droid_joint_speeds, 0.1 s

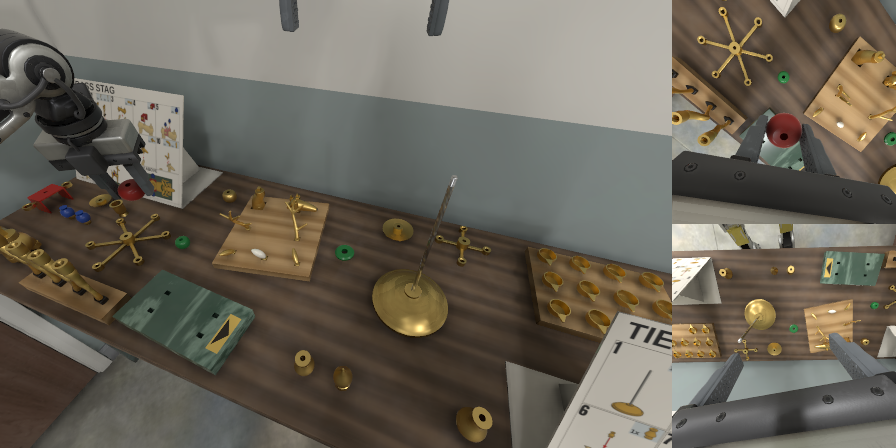R joints 144 -2 -116 62 -32 98 -125, 403 30 494, 0 0 -100, 0 100 0, 110. L joints 50 66 -34 98 -110 103 39, 453 421 232, 16 6 -99, 34 -94 0, 41. Torso joints 457. Base. Head 8 45. Camera 121 11 533, 70 10 -71, 14 -99 0

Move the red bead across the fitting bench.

[0.00, 0.01, 0.00, 0.01, 0.00, 0.00, 0.00, 0.00, -0.16, 0.05, 0.01, 0.37, 0.09, 0.00, 0.29, 0.72, 0.000, 0.000, 0.000, 0.00, 0.00, 0.00]
